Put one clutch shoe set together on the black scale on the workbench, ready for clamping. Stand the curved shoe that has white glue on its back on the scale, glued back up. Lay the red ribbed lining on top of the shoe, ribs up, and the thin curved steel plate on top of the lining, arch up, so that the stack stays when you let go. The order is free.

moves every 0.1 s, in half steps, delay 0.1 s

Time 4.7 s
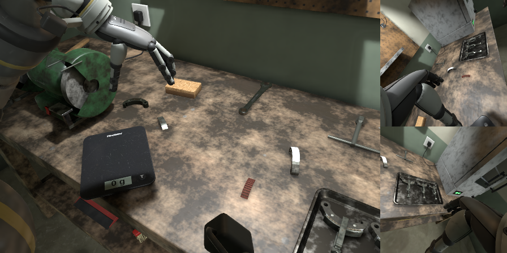C539 R529570260500600500598500520081t513490603i518589604m503590605r489590602l476588586e535523181 L476558354500600500402500481080t513510603i518411604m503410605r489410602l476412586e396568350

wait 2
Li501500500r500509501l500502501
Lm501500500r500536496l502520506
Li502500500m502500500r502553473l505545497
Lr502542457l506551473
Lr502518463l503530461
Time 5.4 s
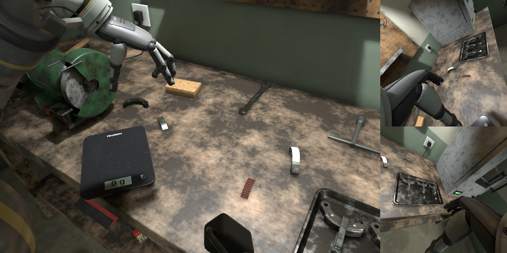C539 R529570260500600500598500520081t513490603i518589604m503590605r489590602l476588586e535523181 L476558354500600500402500481080t513510603i519411604m505411605r490459586l480448588e396568350

Ll502509470
Ll500500489
Li500501501r500500496l500500496
L511506501500502500500t500497501i500506501m500504500
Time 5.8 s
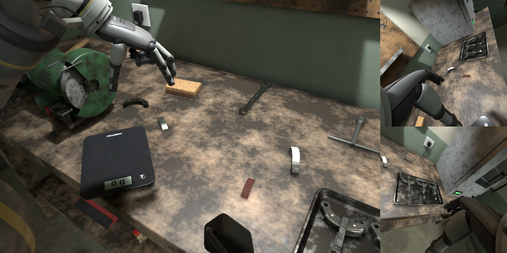C539 R529570260500600500598500520081t513490603i518589604m503590605r489590602l476588586e535523181 L476558354500600500402500481080t513511603i520411604m505411605r491467558l482468552e396568350

L530514503500504500500t500493501i500510501m500507500
L553524506500506500500t500490501i500510500m500510500
L572532508500508500500t500489500i500507499m500510500
L584540510500510500500t500490500i500506499m500511500
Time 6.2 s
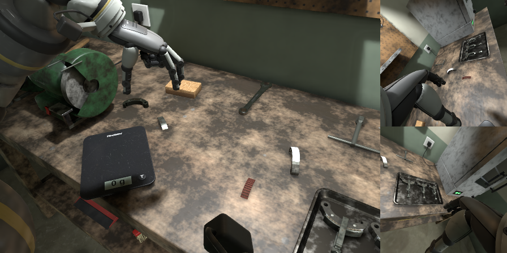C539 R529570260500600500598500520081t513490603i518589604m503590605r489590602l476588586e535523181 L482561354500600500401500483071t513504605i520422606m505418605r491467556l482468551e399566352

L590542511500512500500t500490500i500508500m500511500
L595542511501512498500t500489500i500510500m500511500
L595544511501514498500t500493500i500507500
L595544511500514500500t500488499i500505499m500505499r500499499l501499499
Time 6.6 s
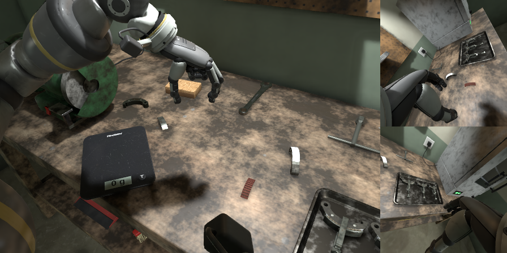C539 R529570260500600500598500520081t513490603i518589604m503590605r489590602l476588586e535523181 L504571357500600500400500493043t513489605i520433606m505433605r491467556l482468551e411559358

L594542513500514500500t500501500i500501500m500501500r500499500
L595542511501514498500t500499500i500503500m500503500
L593544510501514498500t500495500
L593544510501512498500t502477494i499510498m500510497r500500498l500500499
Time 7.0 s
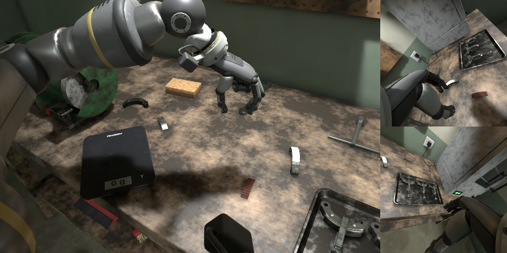C539 R529570260500600500598500520081t513490603i518589604m503590605r489590602l476588586e535523181 L524580360499600500400499504035t513485604i520437605m505437605r492466555l482467550e427551362

L592546512500512500500t499500500i500501500m500501500r500501500l500501500
L590550511500514500500t499507501m500498501e586480498
L587554509501514498500t499511502i501496501r500500501e592492494
L577562507499512497500e583494490
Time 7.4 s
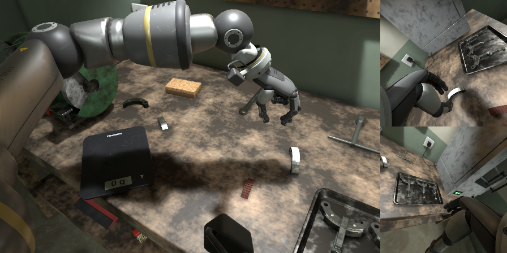C539 R529570260500600500598500520081t513490603i518589604m503590605r489590602l476588586e535523181 L544591363499600500401499514029t512481604i520439605m505439605r492467555l482468550e446546362

L565564508501510498500e571492486
L541558507501508498500e557494488
L521546503
L505530503500502500500
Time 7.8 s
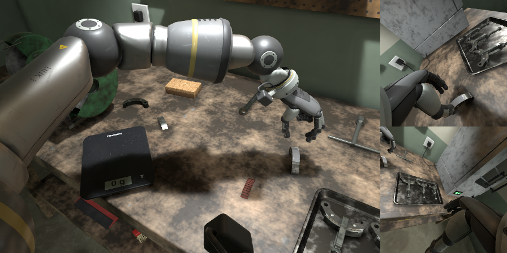C539 R529570260500600500598500520081t513490603i518589604m503590605r489590602l476588586e535523181 L556604364500600500402500521032t512483604i520439605m505438605r492466555l482468550e458545360

L500518500
L498510499
L500506500
hold
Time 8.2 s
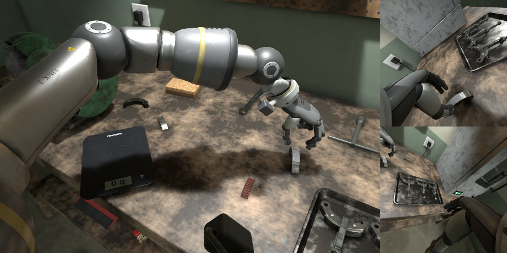C539 R529570260500600500598500520081t513490603i518589604m503590605r489590602l476588586e535523181 L556607364500600500402500521032t512483604i520439605m505438605r492466555l482468550e459546360

hold
L500502500
L500516500500502500500
L500530500501504498500e510500498
